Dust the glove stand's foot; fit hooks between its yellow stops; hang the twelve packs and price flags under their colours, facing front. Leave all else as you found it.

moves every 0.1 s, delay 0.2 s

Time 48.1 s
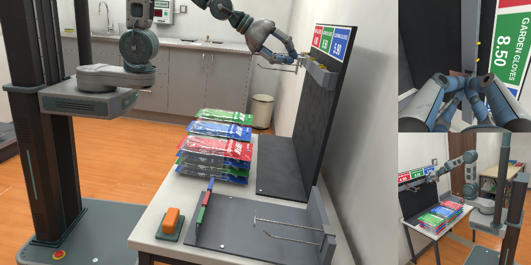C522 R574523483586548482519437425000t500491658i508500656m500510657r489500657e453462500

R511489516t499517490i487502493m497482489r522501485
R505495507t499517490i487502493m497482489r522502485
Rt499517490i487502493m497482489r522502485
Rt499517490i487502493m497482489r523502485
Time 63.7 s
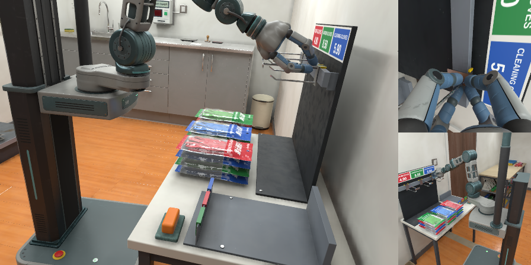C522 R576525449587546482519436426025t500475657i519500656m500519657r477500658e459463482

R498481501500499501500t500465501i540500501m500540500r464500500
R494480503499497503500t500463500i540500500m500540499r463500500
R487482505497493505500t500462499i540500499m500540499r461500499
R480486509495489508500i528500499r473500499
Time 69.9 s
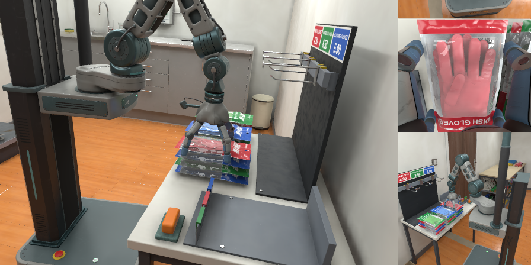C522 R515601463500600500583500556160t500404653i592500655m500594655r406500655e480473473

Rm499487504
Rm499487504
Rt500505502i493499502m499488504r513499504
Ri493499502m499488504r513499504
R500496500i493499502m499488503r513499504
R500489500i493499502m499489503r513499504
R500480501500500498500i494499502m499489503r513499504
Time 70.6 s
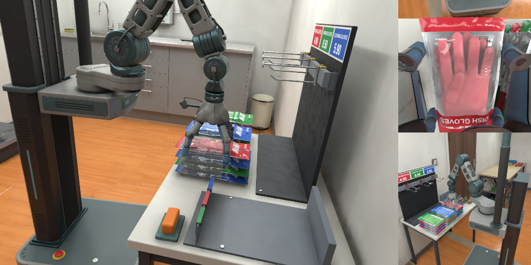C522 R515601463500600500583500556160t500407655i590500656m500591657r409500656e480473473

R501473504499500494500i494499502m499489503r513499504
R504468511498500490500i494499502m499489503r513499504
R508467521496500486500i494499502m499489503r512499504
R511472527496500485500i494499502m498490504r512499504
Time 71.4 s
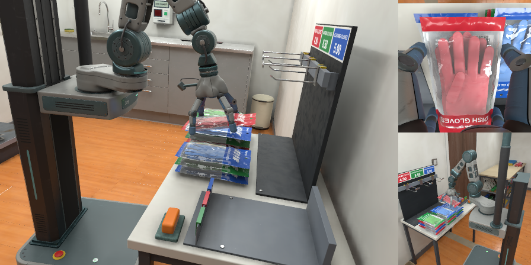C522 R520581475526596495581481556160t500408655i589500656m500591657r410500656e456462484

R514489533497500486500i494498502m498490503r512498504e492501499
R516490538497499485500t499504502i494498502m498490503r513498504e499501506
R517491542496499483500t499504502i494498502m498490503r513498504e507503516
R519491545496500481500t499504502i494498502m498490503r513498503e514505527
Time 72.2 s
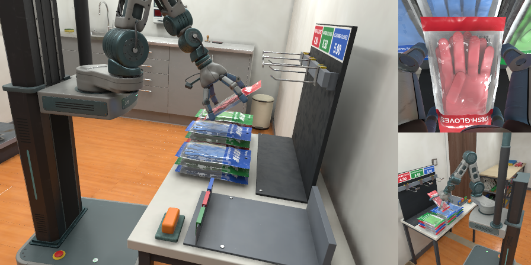C522 R534572506565574487566453559160t500409656i590500656m500590657r410500657e459466498

R520496547496500481500i494498502m498490503r512498504e507535554
R517498541496500482500i494498502m498490503r512498504
R516499538496500483500i494498502m498490503r512498504
R515500532496500486500i494498502m498490503r513498504
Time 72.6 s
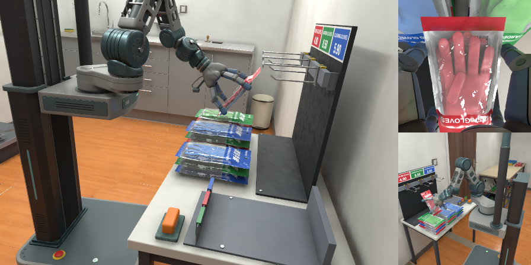C522 R542570525583553484551440562160t500409655i590500657m500590657r410500657e462478521

R511500524497500489500t499504501i494498501m498490502r513498503
R507500514499500492500t499504501i494498501m498490502r513498503
R503501507i495498502m498490503r512498503
Rt499503501i494498502m498490503r512498503
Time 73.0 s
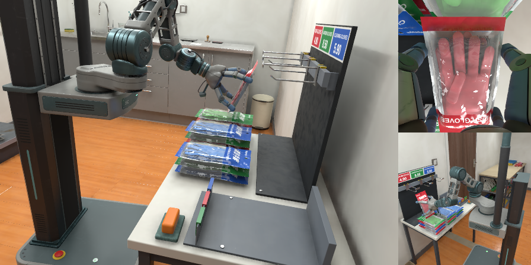C522 R547569538591536482539434564160t500409655i590500656m500590656r410500657e464489536

Rt499503501i494498502m498490503r512498503
Rt499503501i494498502m498490503r512498503
R501498499t499503501i494498501m498490503r512498503
R505491498499500501500t499503502i494498502m498490504r512498504
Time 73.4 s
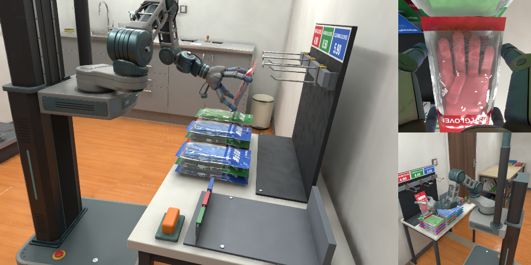C522 R548569538592534482538433564160t500409655i590500656m500590656r410500657e464490536

R509485497499501502500t499504502i494498502m498490504r512498504
R512488497t499504501i495498502m498490503r512498503
R513494497t499504501i495498502m498490503r512498503
R515497497t499504501i495498502m498490503r512498503
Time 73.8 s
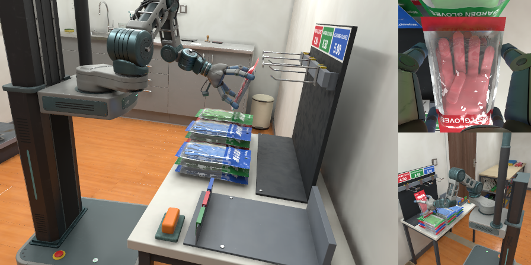C522 R550565538591536481539434564160t500409656i590500656m500590657r410500657e466486533

R516497496i494498502m498490503r512498504
R515498496i494498502m498490503r512498504
R514500497t499504501i494498501m498490502r512498503
R512502498t499504501i494498501m498490502r512498503
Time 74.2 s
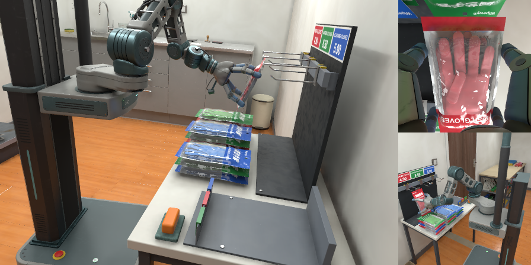C522 R557564536591536481539434564160t500409656i590500656m500590657r410500657e470486531

R511505497500500499500t499504502i495498502m497490503r512498503
R512507497500500498500t499504502i495498502m497490503r512498503
R516507496499500496500t499504501i495498502m497490503r512498503
R522505495499500494500t499504501i494498502m497490503r512498503
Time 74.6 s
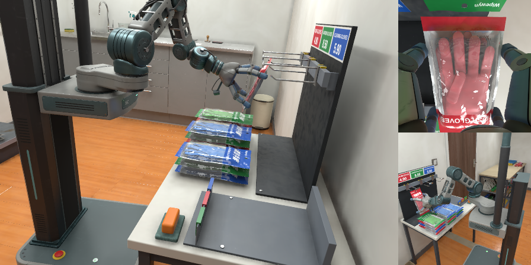C522 R562566535592535481539434564160t500409656i590500656m500590656r410500657e473489532

R528503493498500493500t499504501i494498502m497490503r512498503
R533503492498500493500t499503501i494498501m497490503r512498503
R537502491498500493500t499504501i495498501m497490503r512498503
R538501491499499493500t499504501i495498501m497490503r512498503
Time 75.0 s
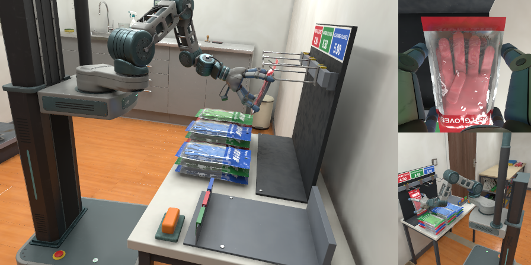C522 R572567533594527480534432565160t500409656i590500656m500590656r410500657e481497534

R538501491499499493500t499504501i495498502m497490503r512498503
R535501492499499493500t499503501i495498502m497490503r512498503
R529501494498500493500t499503501i495498502m497490503r512498503
R516500496t499503502i494498502m497490503r512498503
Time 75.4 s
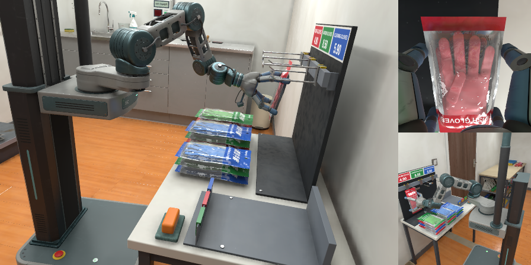C522 R588568530596517479527430567160t500410655i590500656m500590656r411500657e492506532

Rt499504502i494498502m497490504r512498504
Rt499504501i495498501m497490503r511498503
Rt499504501i495498501m497490503r512498503
Rt499504501i495498502m497490503r512498503
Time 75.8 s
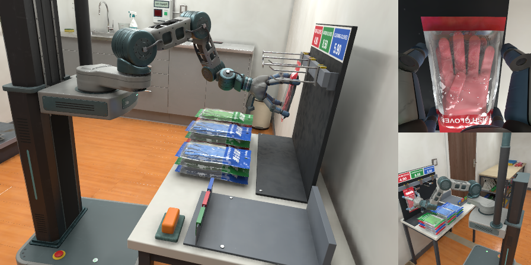C522 R594568529597512479523430568160t500409656i590500656m500590657r410500657e494509532

Rt499504501i495498502m497490503r512498503
Rt499503501i496499501m498493502r508499502
Rt500501500i499500500m499498501r502500501
R499500501t500499500i501500500m500501500r499500500
R498500501t500496500i503500500m500503500r497500500
R498500501t500494500i505500500m500505500r496500500
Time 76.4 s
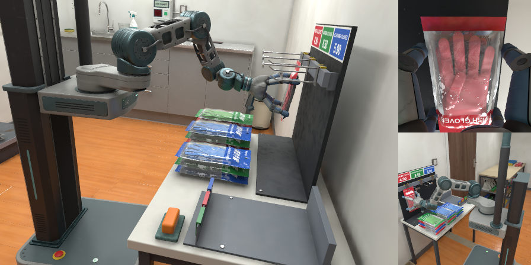C522 R594568529597512479523430568160t500409655i591500656m500592656r409500656e494509532

R496500500t500484493i516500493m500516492r484500493
R494500501t500479487i523500486m500524484r476500485
R489500502t500486491i515500490m500517488r483500489
R485500504t500496496i506500495m500506495r493500495
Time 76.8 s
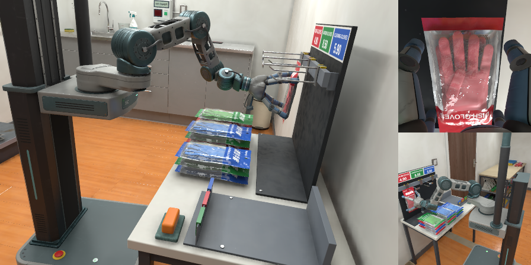C522 R592568529597512479523430567160t500392649i606500650m500607650r394500650e493509533

R481499504501500503500m500498501r501500500
R479499505502500508500
R476499505503500512500
R474500506503500515500e479465489
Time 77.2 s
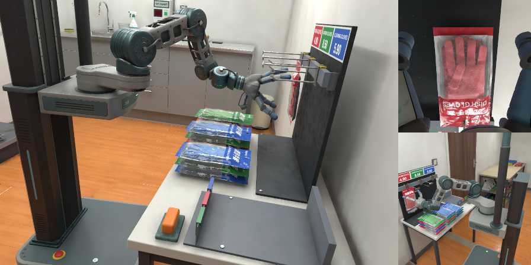C522 R585568531596517480527430567160t500388645i612500645m500613645r388500645e489504533

R472500506504500518500
R471500506504500519500
R471501507505500519500
R471502507505500519500
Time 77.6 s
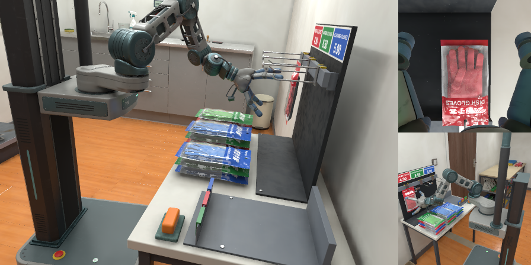C522 R573568533590540481542436564160t500389645i612500645m500612645r388500645e480489528

R471502506504500520500
R472502506504500520500
R472503507504500519500
R472504507505500519500
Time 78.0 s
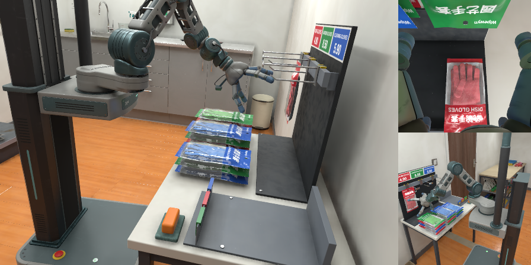C522 R560570535576564484558446561160t500389645i612500645m500612645r388500645e473478520

R473505507505500519500
R473506506505500520500
R473508506504500520500
R474510506504500519500
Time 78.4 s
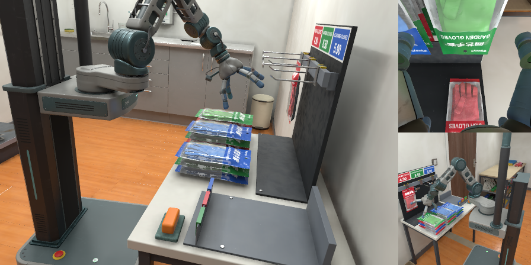C522 R548573538556582488571460558160t500389645i612500645m500612645r388500645e470473513

R475513506505499519500
R476515505505500519500
R478517505504500519500
R480519505504500519500
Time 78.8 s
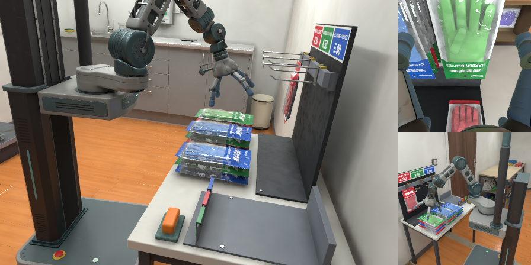C522 R536578540532594493579477557160t500389645i612500645m500612645r388500645e471472510

R485520503504500517500
R489519502504500515500
R494517502504500512500
R497514501503500509500
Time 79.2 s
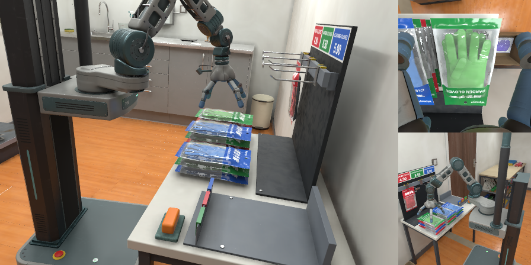C522 R529586541508600497583495556160t500389645i612500645m500612645r388500645e478475511

R499508500
hold
R500500500
hold
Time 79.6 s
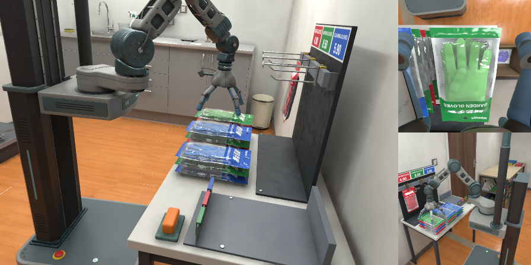C522 R527590542500600499583500556160t500389645i612500645m500612645r388500645e482478511

R500500499500500501500
hold
hold
hold
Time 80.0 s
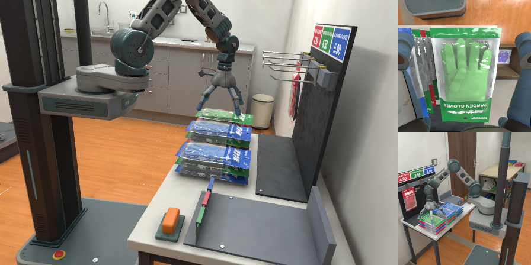C522 R527590541499600499583501556160t500389645i612500645m500612645r388500645e482478511

hold
hold
hold
hold
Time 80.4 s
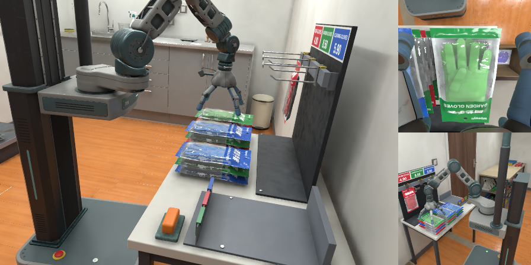C522 R527590542499600499583501556160t500389645i612500645m500612645r388500645e482478511

hold
hold
hold
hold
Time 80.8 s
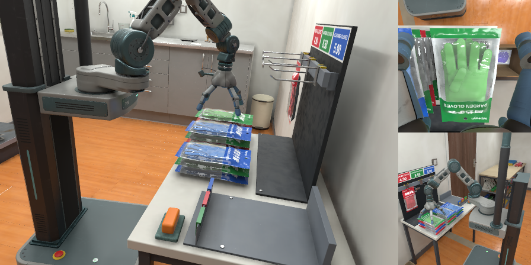C522 R527590541499600499583501556160t500389645i612500645m500612645r388500645e482478511

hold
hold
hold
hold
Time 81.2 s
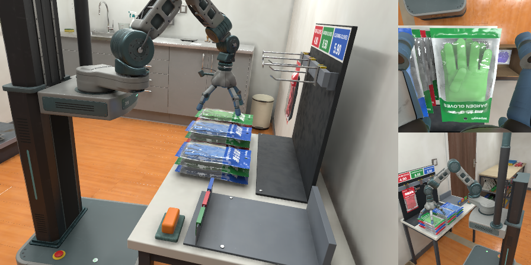C522 R527590541499600499583501556160t500389645i612500645m500612645r388500645e482478511

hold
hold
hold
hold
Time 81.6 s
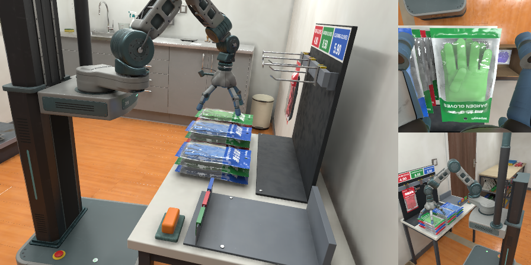C522 R527590541499600499583501556160t500389645i612500645m500612645r388500645e482478511

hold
R501510501
R501519501501500500500
R501522501
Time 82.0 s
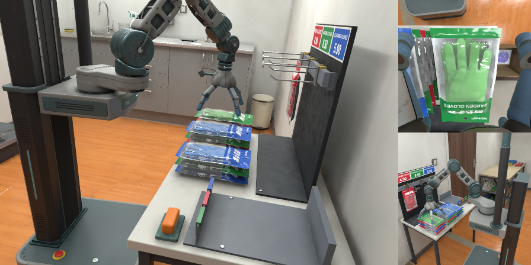C522 R528591542499600499583501556160t500389645i612500645m500612645r388500645e483479512

R500519500
R500517500
R500515500
R500509499
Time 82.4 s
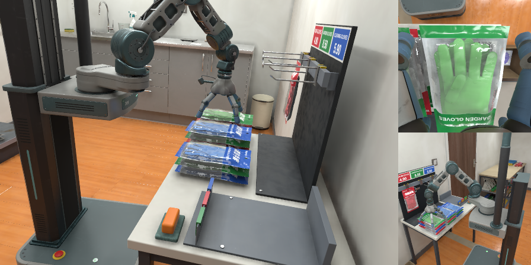C522 R528600542499600500583501556160t500389645i612500645m500612645r388500645e487483514

hold
hold
hold
hold
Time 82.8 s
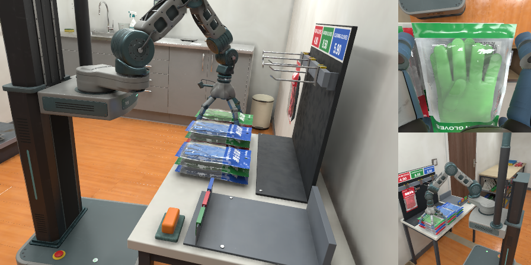C522 R528602542499600500583500556160t500389645i612500645m500612645r388500645e488484514

hold
hold
hold
hold
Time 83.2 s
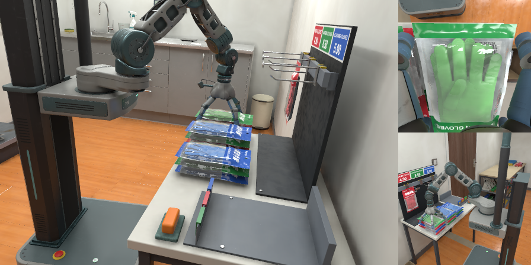C522 R528602542499600500583500556160t500389645i612500645m500612645r388500645e488484514

hold
hold
hold
hold
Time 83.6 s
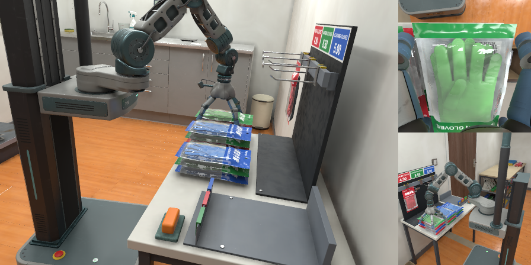C522 R528602542499600500583500556160t500389645i612500645m500612645r388500645e488484514

hold
hold
hold
hold
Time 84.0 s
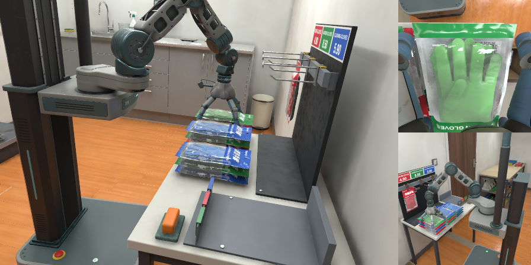C522 R528602542499600500583500556160t500389645i612500645m500612645r388500645e488484514

hold
hold
hold
R500499500t500506505i494500505m500495504r506500505
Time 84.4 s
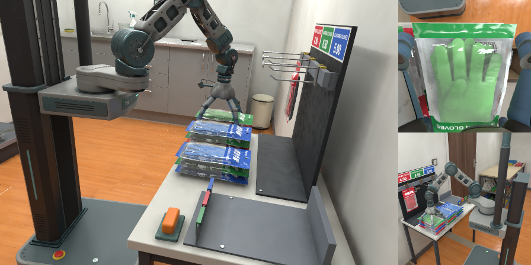C522 R528602542499600500583500556160t500389645i612500645m500612645r388500645e488484514

R500498500t500512509i488500509m500488508r512500509
R500497500i488500508m500487509r513500509
Rt500500499i498500501m500498501r504500502
R500499500t500504501i491500504m500491504r509500504
